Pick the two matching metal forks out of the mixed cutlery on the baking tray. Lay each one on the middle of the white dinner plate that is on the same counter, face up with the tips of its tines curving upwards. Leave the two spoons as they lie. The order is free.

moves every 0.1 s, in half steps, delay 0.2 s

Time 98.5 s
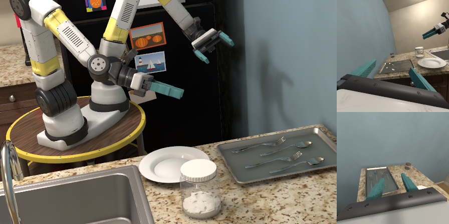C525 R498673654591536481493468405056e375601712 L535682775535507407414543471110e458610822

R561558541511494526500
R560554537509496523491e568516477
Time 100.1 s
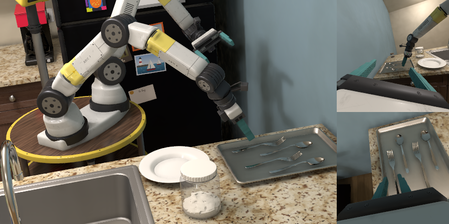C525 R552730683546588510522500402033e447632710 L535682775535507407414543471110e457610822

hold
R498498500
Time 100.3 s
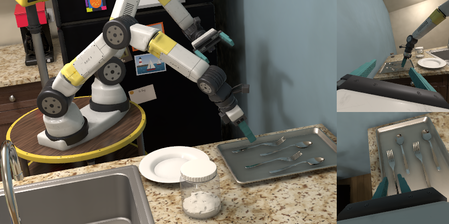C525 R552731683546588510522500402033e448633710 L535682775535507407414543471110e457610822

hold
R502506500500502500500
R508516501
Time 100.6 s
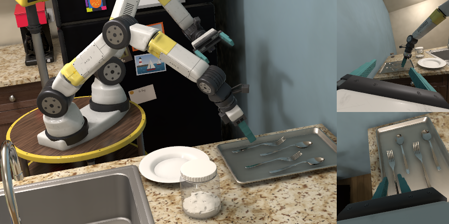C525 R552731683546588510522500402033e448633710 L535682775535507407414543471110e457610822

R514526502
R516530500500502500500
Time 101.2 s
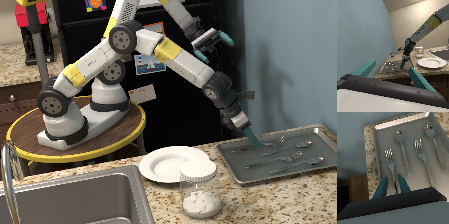C525 R557738684546588510520500402033e453639710 L535683775535507407414543471110e457610822

hold
R496498499500500498467
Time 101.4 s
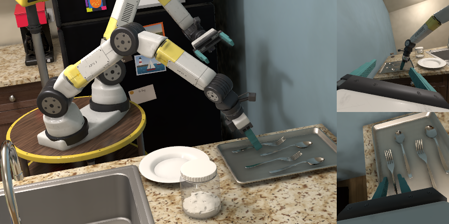C525 R557740684546588510520500402033e454640710 L535682776535507407414543471110e457610822

hold
R496498499500500500500
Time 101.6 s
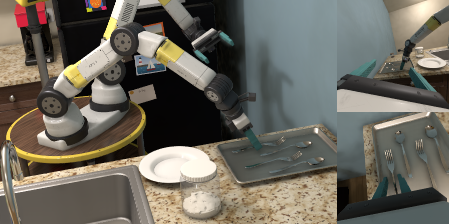C525 R557740684546588510520500402033e454640710 L535682776535507407414543471110e457610822

R498498500
hold
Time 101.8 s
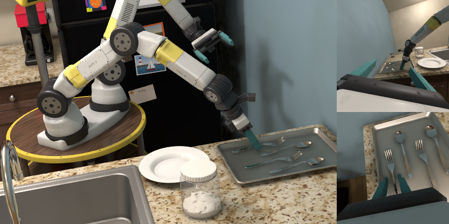C525 R557740684546588510520500402033e453640709 L535682776535507407414543471110e457610822

hold
hold
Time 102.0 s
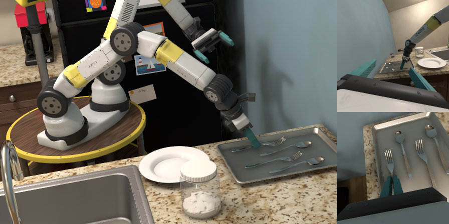C525 R557740684546588510520500402007e453640710 L535682776535507407414543471110e457610822

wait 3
R494498499
hold
hold
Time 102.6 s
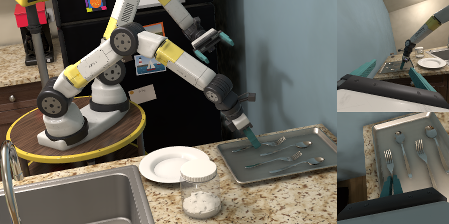C525 R557740684546588510520500402007e453640710 L535682776535507407414543471110e457610822

hold
R496486499
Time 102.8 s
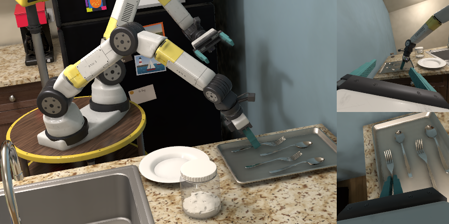C525 R557740684546588510520500402007e453640710 L535682776535507406414543471110e457610822

R494472501
R486454498
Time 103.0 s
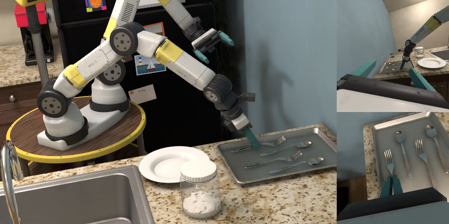C525 R557740684546588510520500402007e453640710 L535683776535507406414543471110e457610822

R475442494
R448444485500502502500
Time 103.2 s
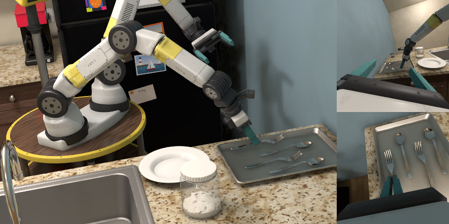C525 R556736684546588510520500402007e452638710 L535683776535507406414543471110e457610822

R418456479500506502500
R405470475500506502500
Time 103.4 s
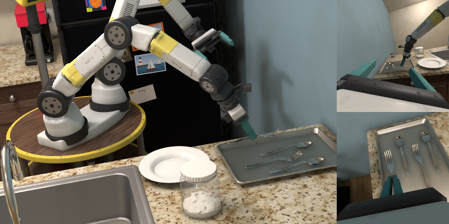C525 R553729683546588509520500402007e449634711 L535682776535507406414543471110e457610822

R399482472501508504500
R397490472501508506500
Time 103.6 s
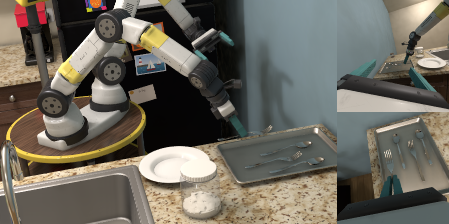C525 R543725680546588508517500401007e442627711 L535682776535507406414543472110e457610822

R395494471499508506500
R395498471499508506500
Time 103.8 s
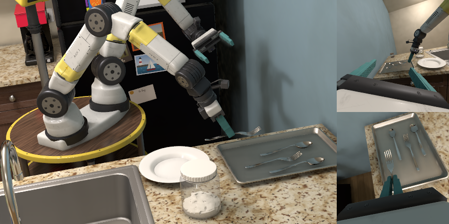C525 R532723677545589507514500401007e435621710 L535682776535507406414543472110e457610822

R397500472499508506500
R397502474501508506500
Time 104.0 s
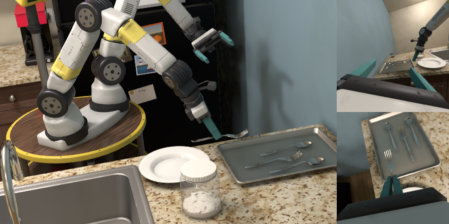C525 R520723674544590505511500401007e428616710 L535682776535507406414543472110e457610822

R397502474499508504500
R397504472499508504500
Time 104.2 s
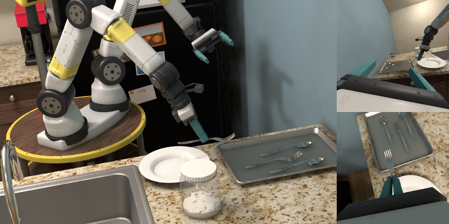C525 R509723671542591504508500400007e421613709 L535682776535507406414543472110e458610822

R401508474499508506500
R414514476499506504500
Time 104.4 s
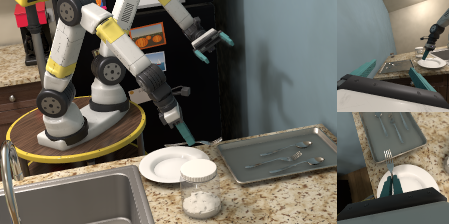C525 R498724668541591502505500400007e414609708 L535682776535507406414543472110e458610822

R430518482502504502500
R455518488
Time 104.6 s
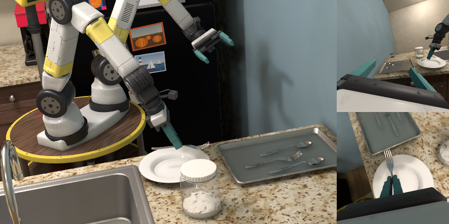C525 R487725665540592501502500400007e408607708 L535682776535507406414543472110e458610822

R477516495
R490512499
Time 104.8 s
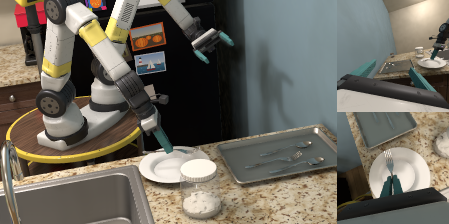C525 R481727663539592501500501400007e404606707 L535682776535507406414543472110e458610822

hold
R498498500
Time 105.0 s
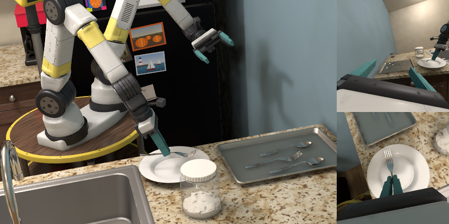C525 R479729663539592501501501400007e404607706 L535682776535507406414543472110e458610822

hold
hold
hold
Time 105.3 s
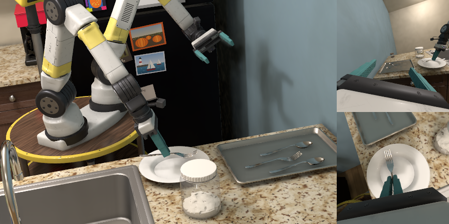C525 R479729663539592501501501400007e404607705 L535682776535507406414543471110e457610822

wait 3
R502508502
R504518503
R502526502
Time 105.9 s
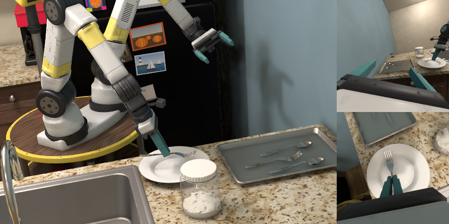C525 R479729663539592501500501400007e404607705 L535682776535507406414543471110e457610822

R500528502
R500524502
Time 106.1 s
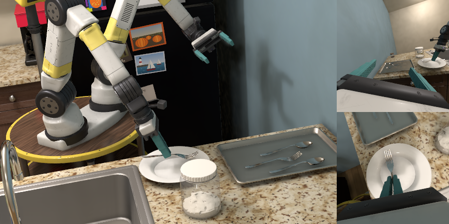C525 R480731663539592501500501400007e406607705 L535682776535507407414543471110e457610822

R498516500500500500516
R498508500
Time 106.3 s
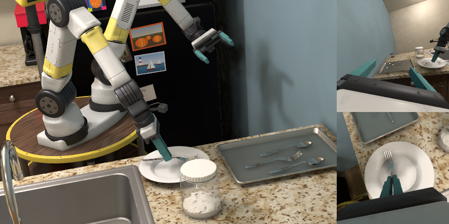C525 R480735663539592501501501400007e408608703 L535682776535507407414543471110e457610822

R498502500
hold
